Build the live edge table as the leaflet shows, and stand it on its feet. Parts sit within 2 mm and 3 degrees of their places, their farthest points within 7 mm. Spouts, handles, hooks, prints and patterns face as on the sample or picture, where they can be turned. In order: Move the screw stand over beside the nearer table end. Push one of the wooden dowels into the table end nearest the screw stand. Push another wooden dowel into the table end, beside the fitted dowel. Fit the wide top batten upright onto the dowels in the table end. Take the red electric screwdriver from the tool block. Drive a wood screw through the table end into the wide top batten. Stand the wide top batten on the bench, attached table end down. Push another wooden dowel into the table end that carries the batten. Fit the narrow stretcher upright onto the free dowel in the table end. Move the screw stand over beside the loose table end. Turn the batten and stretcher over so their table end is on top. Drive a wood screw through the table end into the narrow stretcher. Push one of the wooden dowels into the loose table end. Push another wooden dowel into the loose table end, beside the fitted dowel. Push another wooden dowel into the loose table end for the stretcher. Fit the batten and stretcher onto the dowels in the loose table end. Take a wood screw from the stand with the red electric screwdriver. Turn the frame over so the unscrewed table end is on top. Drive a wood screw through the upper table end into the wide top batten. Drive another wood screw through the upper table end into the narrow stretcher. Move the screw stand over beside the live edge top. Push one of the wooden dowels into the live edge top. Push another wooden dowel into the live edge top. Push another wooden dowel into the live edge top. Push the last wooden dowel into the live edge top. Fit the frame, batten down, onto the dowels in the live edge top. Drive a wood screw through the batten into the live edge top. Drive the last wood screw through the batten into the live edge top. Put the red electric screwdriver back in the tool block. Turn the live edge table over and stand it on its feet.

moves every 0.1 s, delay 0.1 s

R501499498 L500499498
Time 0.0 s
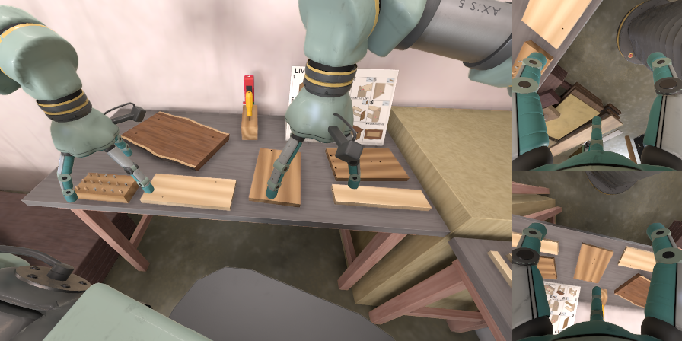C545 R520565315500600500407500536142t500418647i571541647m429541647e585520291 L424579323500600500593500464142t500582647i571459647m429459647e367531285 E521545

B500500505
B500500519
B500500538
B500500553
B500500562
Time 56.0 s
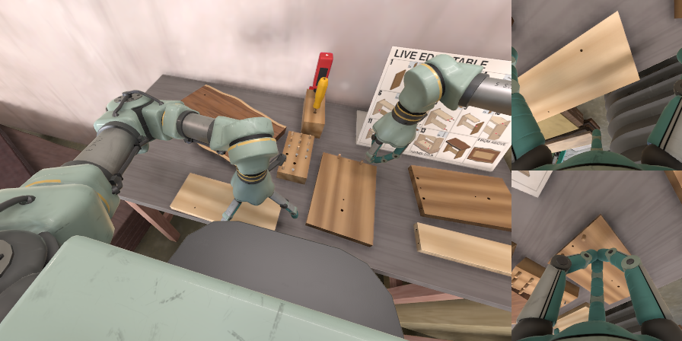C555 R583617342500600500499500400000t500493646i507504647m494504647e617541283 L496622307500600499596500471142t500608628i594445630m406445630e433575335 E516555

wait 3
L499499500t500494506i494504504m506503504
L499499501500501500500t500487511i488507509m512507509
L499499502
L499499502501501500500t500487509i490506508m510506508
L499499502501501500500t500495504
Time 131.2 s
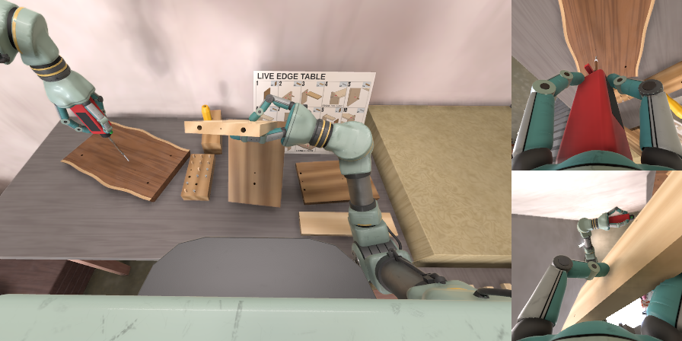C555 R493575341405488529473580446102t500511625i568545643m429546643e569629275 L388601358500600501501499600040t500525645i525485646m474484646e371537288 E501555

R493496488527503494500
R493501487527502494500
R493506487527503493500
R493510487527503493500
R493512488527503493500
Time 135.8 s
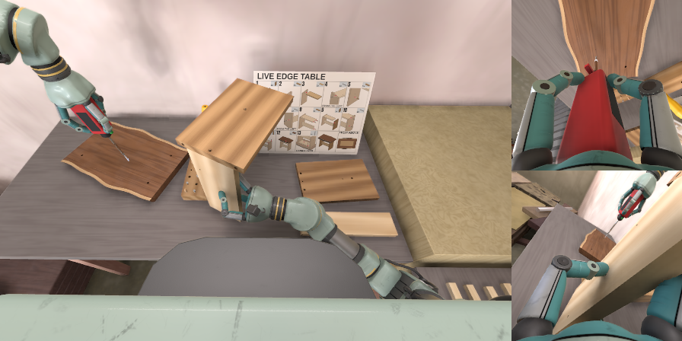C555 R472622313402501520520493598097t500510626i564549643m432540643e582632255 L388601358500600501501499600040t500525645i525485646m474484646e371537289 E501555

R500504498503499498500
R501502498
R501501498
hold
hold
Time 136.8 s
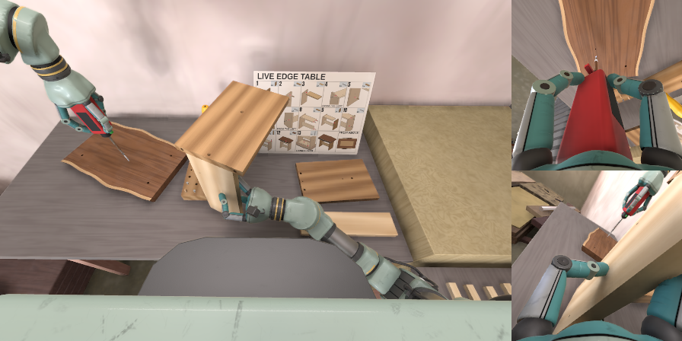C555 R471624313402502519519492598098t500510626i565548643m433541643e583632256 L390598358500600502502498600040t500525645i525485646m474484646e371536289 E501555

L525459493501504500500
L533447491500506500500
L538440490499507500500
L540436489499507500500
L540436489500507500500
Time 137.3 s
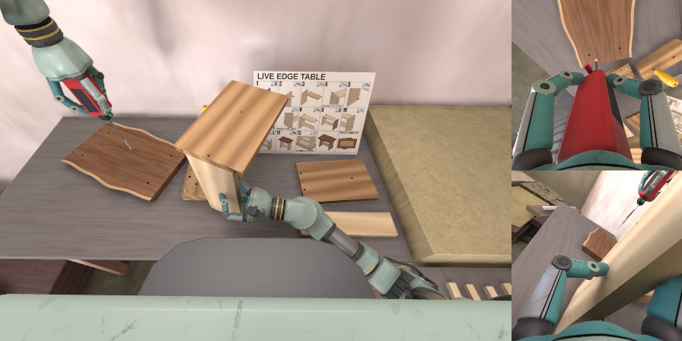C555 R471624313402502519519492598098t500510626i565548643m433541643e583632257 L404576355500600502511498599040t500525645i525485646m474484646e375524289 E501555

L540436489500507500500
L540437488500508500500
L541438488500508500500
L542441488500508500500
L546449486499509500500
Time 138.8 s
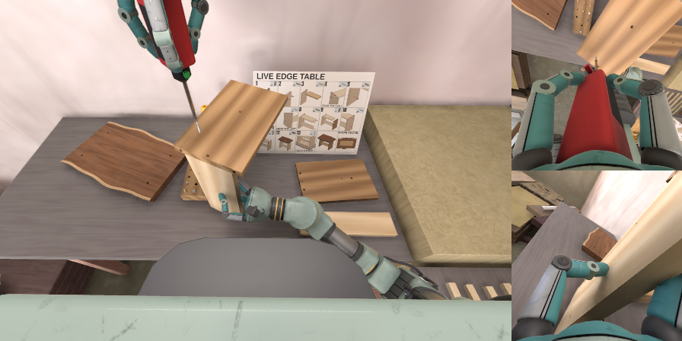C555 R471624313402502519519492598098t500510625i566547643m433542643e582632257 L470537325501600501579498561040t500525645i524485646m474484646e406496300 E501555

L509498479499516500500
L503498489500508500500
hold
hold
hold
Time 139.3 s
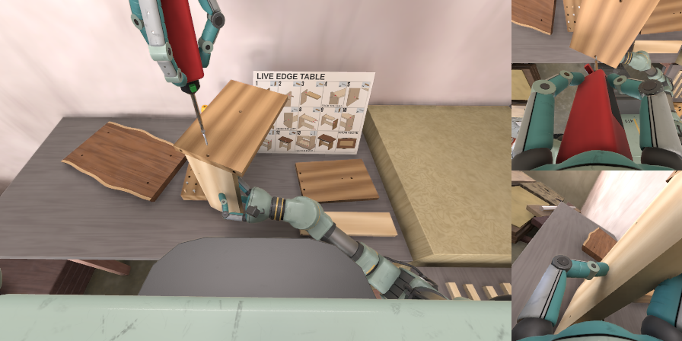C555 R471624313402502519519492598098t500510625i566547643m433542643e582632257 L473537320502600501587498549040t500525645i524485646m474484646e407495300 E501555

L501498498
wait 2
L500500497
L500503496
L499506495
L499508494
L499509495
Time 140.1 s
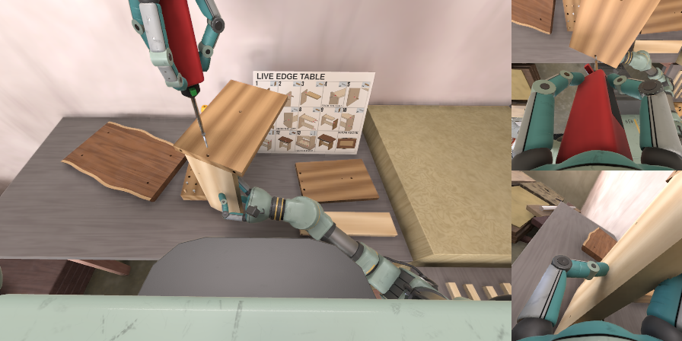C555 R471624313402502519519492598098t500510625i566547643m433542643e582632257 L472539319502600501587498550040t500525645i524485646m474484646e406497300 E501555

L500509495
L500507496
L501506497
L501503498
L501502498
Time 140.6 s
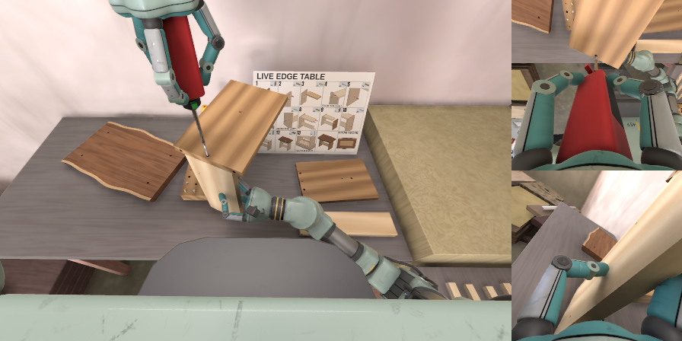C555 R471624313402502519519492598098t500510625i566547643m433542643e582632257 L472544318502600501587498550040t500525645i524485646m474484646e405499302 E501555

hold
hold
hold
L501500498
L501502498e500500500
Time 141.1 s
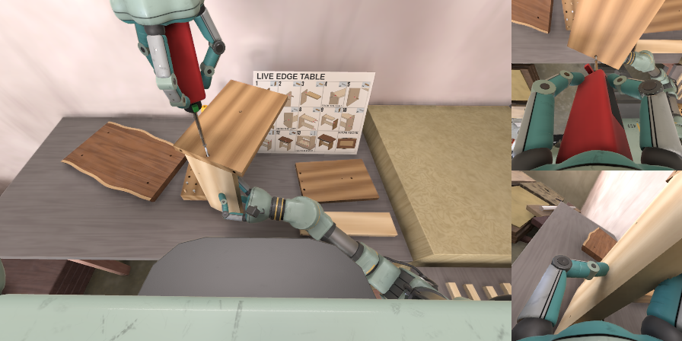C555 R471624313402502519519492598098t500510625i566547643m433542643e582632257 L472544318502600501587498550040t500525645i524485646m474484646e405500302 E501555

L501505499
L500506499
L500507499
L500506498
L501505498
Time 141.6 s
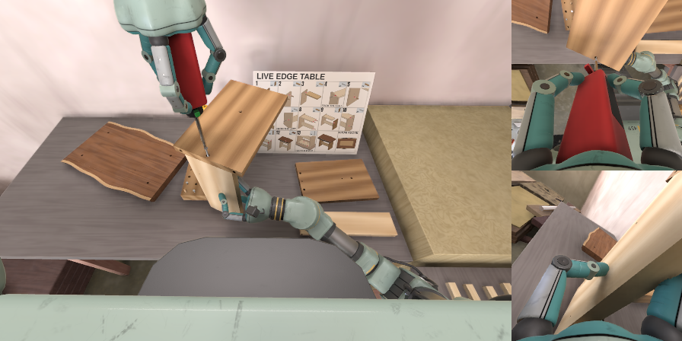C555 R471624313402502519519492598098t500510625i566547643m433542643e582632257 L472548318502600501587498550040t500525645i524485646m474484646e404501303 E501555

L501504498
L501505498
hold
L501506499
L501506500500501500500
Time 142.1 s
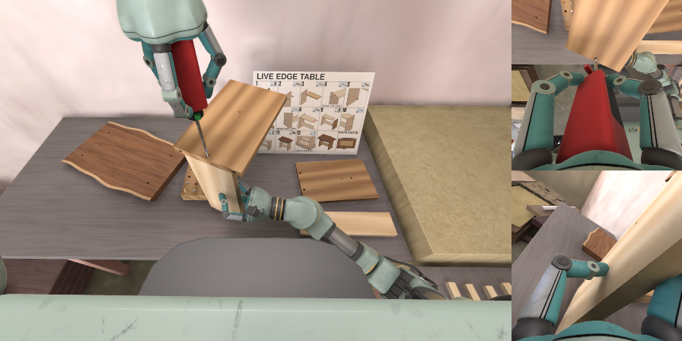C555 R471624313402503519519492598098t500510625i566547643m433542643e582632257 L472549319502600501587498550040t500524645i524485646m474484646e404502303 E501555

hold
L500507499
L500507499
hold
L501507499
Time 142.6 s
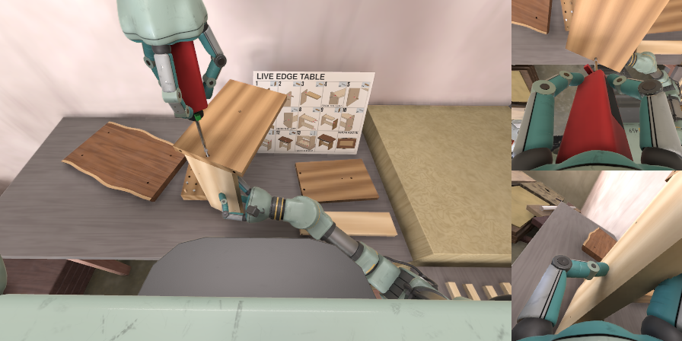C555 R471624314402503519519492598098t500510625i566547643m433542643e582632257 L472549319502600501587498550040t500524645i524485646m474484646e404502303 E501555

L501507499
L501507499
L501507499
L501507499
L501507499
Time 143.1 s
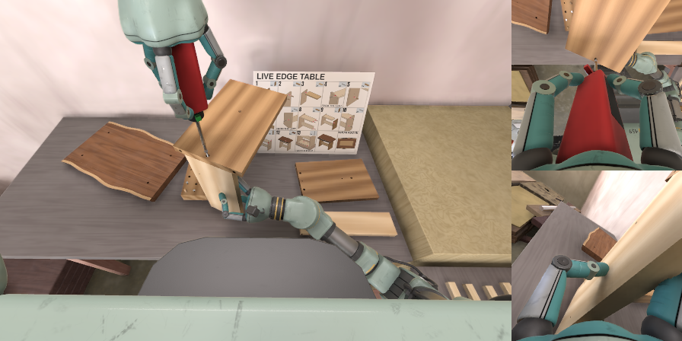C555 R471624314402503519519492598098t500510625i566547643m433542643e582632257 L472549319501600501587498550040t500524645i524484646m474484646e404502304 E501555

hold
hold
hold
hold
hold
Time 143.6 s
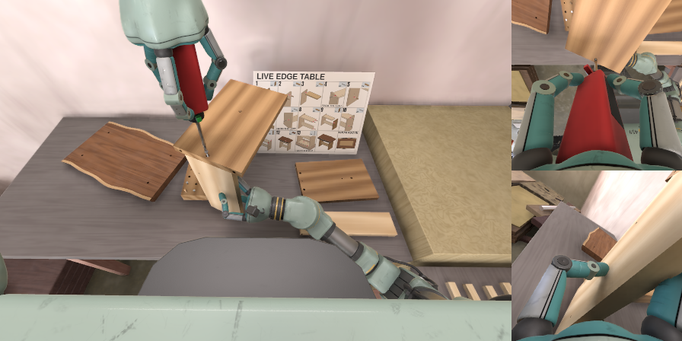C555 R471624314402503520519491598098t500510625i566547643m433542643e582632257 L472550319501600501587498550040t500524645i524484646m473484646e404502304 E501555

hold
hold
L501506498
L501507498
L500509498
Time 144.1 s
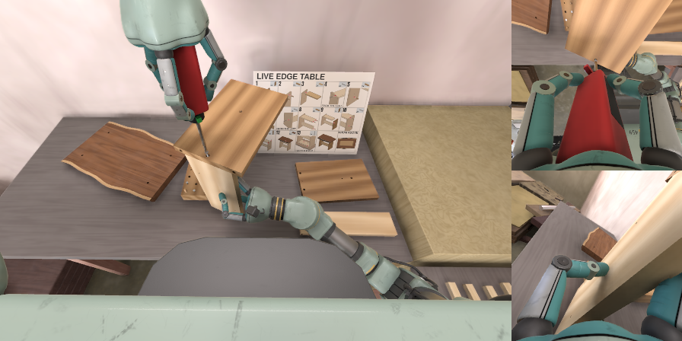C555 R471624314402502520519491598098t500510625i566547643m433542643e582632257 L472550319501600501587498550040t500524645i524484646m473484646e404502304 E501555

L500512499
L501514499t500468480i458526466m542525469
Rm503493502 L501515499
Rm504493502 L501515500
L500515500
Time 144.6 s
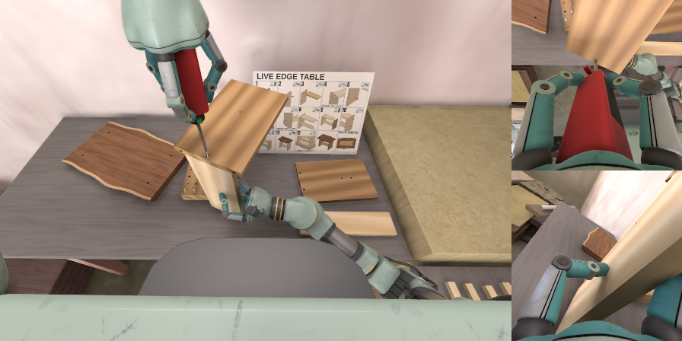C555 R471624314402502520520491598098t500511625i566547643m433542643e582632258 L472551319501600502586498550039t500524645i524485646m473486645e404503305 E501555

Rm505493502
L500515500
Rm505493502
L501515500
hold
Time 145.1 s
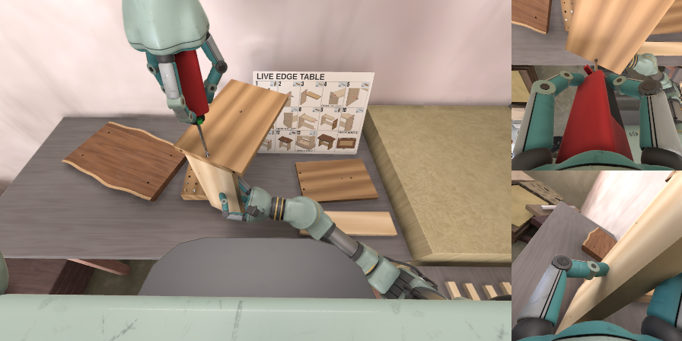C555 R471624314402503520520491598098t500511625i566547643m433543643e582632258 L472551319501600502586498550039t500524645i524485646m473486645e404503305 E501555

hold
L500515499
L500515499
hold
hold
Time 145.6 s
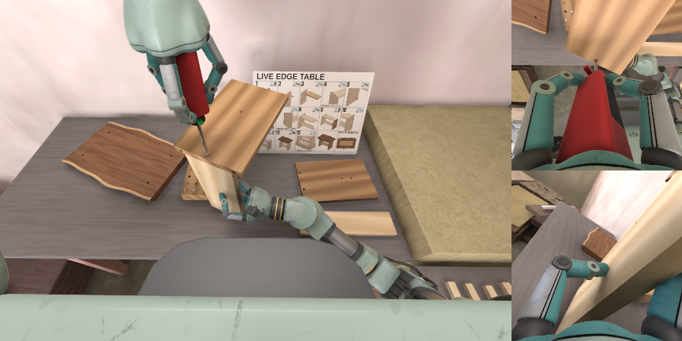C555 R471624314402503520520491598098t500511625i566547643m434543643e582632258 L472552319501600502586498550039t500524645i524485646m473486645e404503305 E501555

L501515500
hold
L501515500
hold
L500515499
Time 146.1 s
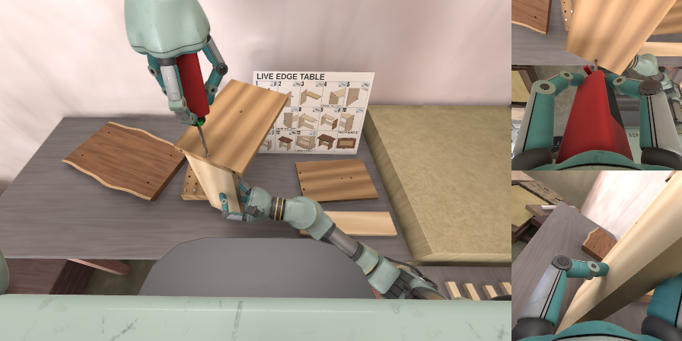C555 R471624314402502520520491598098t500511625i566547643m434543643e582632258 L472552319501600502586498551039t500524645i524485646m473486645e404504305 E501555

L500515499
hold
hold
L501515500
hold
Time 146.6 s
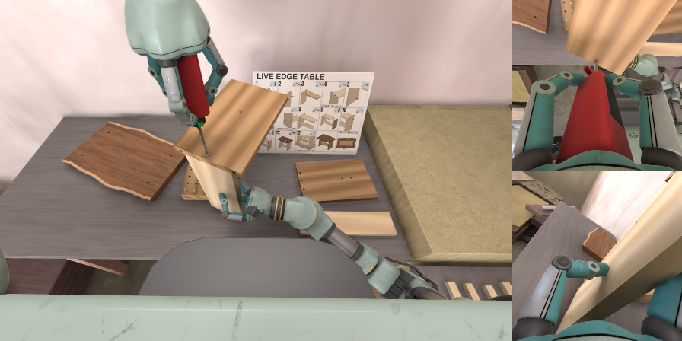C555 R471624314402502520520491598098t500511625i566547643m434543643e582632258 L472553319501600502586498551039t500524645i523485646m473486645e404504305 E501555

L501515500
L500515499
L500515499
hold
L501515500
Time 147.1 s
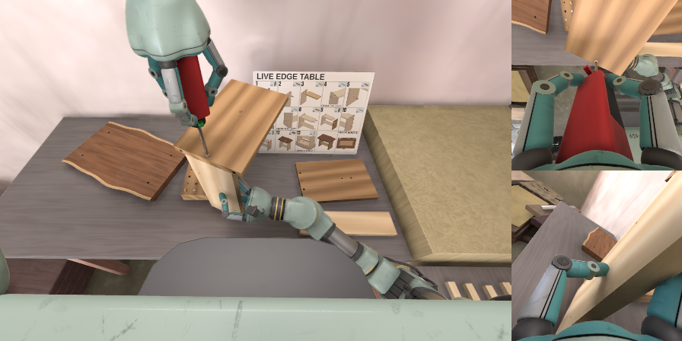C555 R471624314402502520520491598098t500511625i566547643m434543643e582632258 L472553319501600502586498551039t500524645i523485646m473486645e404504305 E501555

L501515500
hold
L500515499
L500515499
L500515499
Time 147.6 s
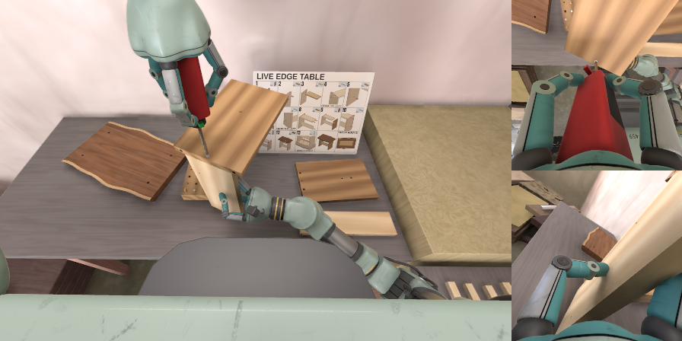C555 R471624314402502520520492598098t500511625i566547643m434543643e582632258 L472553319501600502586498551039t500524645i523485646m472486645e404504305 E501555

L501515499
L501516499
hold
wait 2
L501514500
L501511500
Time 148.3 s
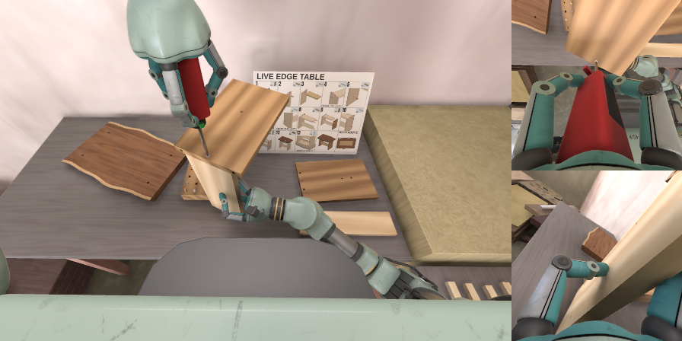C555 R471624314402502520520491598098t500511625i566547643m434543643e582632257 L472553319501600502586498551039t500524645i522484645m472487645e404504306 E501555

L501506499
L501501499
L500496498
L500492497
L501490497
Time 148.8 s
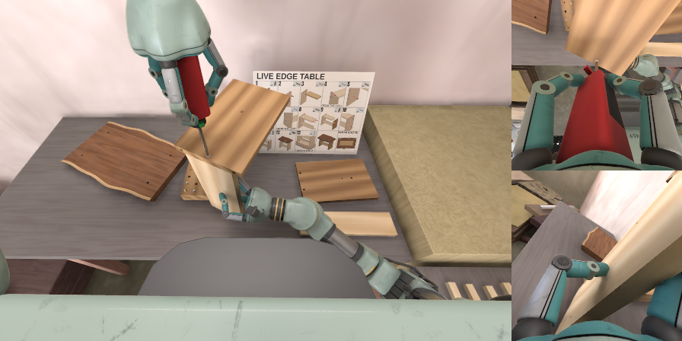C555 R471624313402502520520492598098t500511625i566547643m434542643e582632256 L472553319501600501587499550039t500524645i523485646m472487645e404504304 E501555

L501489497
hold
hold
hold
hold
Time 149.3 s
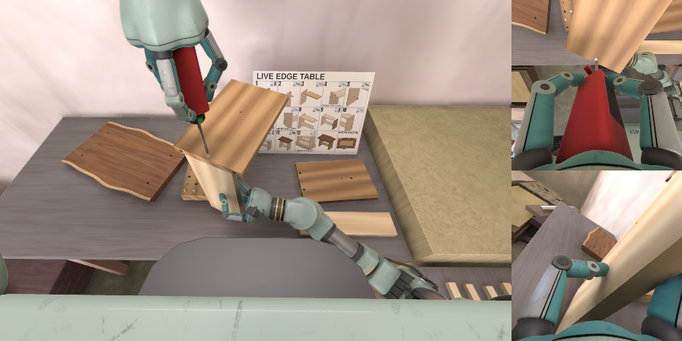C555 R471624313402502520520492598098t500511625i566547643m434542643e582632256 L472550318502600501587498549039t500524645i523485646m472487645e404502303 E501555

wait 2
R500497498 L500495498
R500496498 L499491498
R500493498 L495487499i458524467m543523469
R500489499 L489486499
R500485499502500500500 L477488499
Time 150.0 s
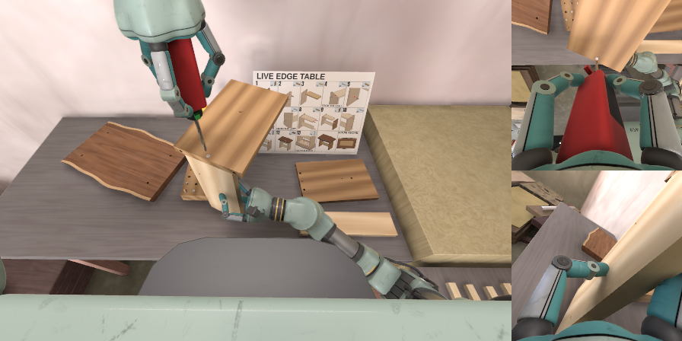C555 R471623313402502520519493598097t500510626i565547644m434541643e582632256 L470547318502600501587498549039t500524645i523485646m472487645e403501301 E501555

R500482500501500501500 L465492499
R501480501498500502500 L452500500
R503479504493499503500m505495502 L443506500500500501500
R506477508488499505500 L438510501
R508475510483499506500 L437510501
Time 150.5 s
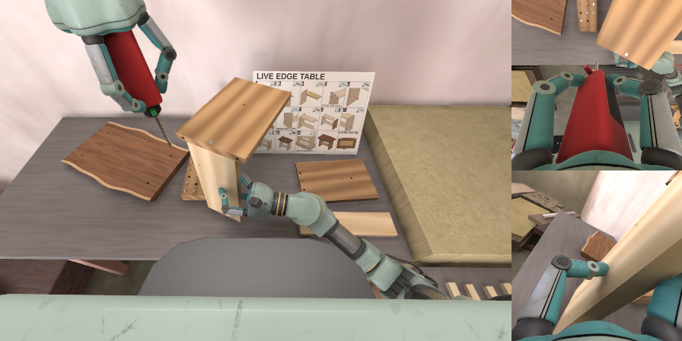C555 R473615315402499519519509598096t500510626i564548643m434541643e582632259 L446549320501600501587498549039t500524645i523485646m472487645e386505291 E501555

R509474512480499508500i503487502 L438510501
R510473512478498508500 L439510501
R510474511478498508500 L439510501
R510474511478498508500 L438510501
R510474511478499508500 L438510500500500502500
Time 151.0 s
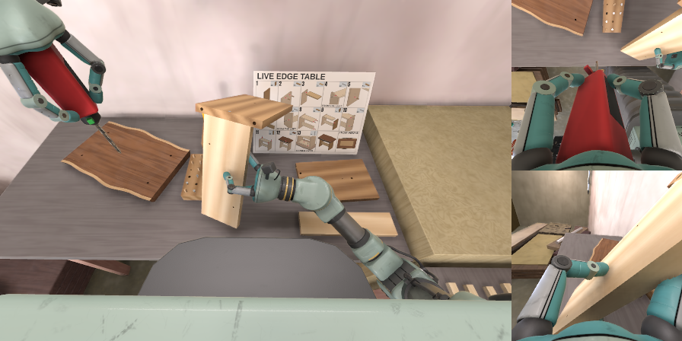C555 R477604321402492518512550586096t500510626i564551643m435540644e582631262 L416555321502600501587498549039t500524645i523485646m472487645e369514274 E501555

R509474511478499508500 L439509501
R509474511478499507500 L445508501
R509475511478499507500 L452507501
R510476510478499507500 L465504500
R510476510478499507500 L477501500
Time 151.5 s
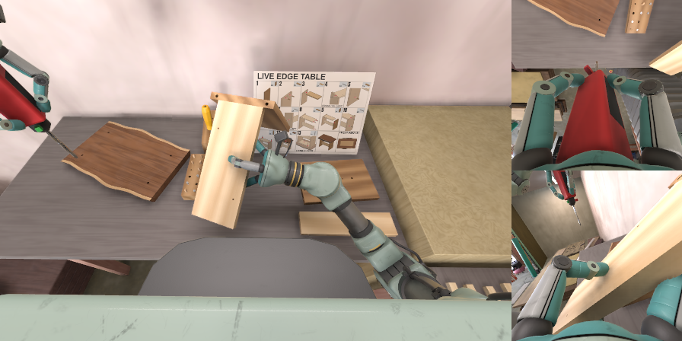C555 R481593327403487521501582557097t500510625i564551643m435540644e581630266 L394559322501600500587499549039t500524645i523485646m472487645e362522263 E501555

R510475510478499507500 L489499499i458524467m543524469
R510475510479499507500
R509476509479499506500
R508476509478498506500
R508476509477498506500
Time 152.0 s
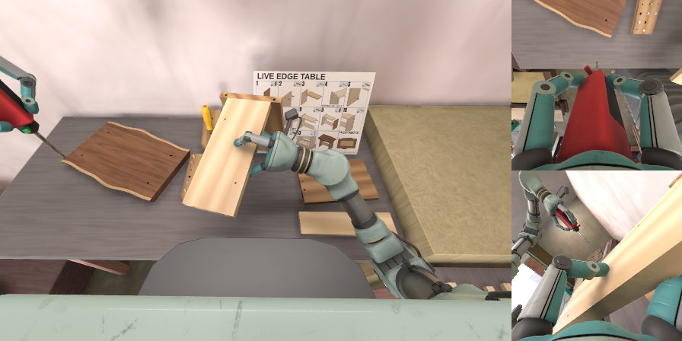C555 R485584333404484525489598519097t500511625i565551643m436541644e580628270 L391560322500600500587500549039t500524645i522485646m472488646e361522262 E501555

R508476510477499507500
R509477509477499507500
R509478509477499506500
R509480509476498506500
R509483510476499506500m504493502
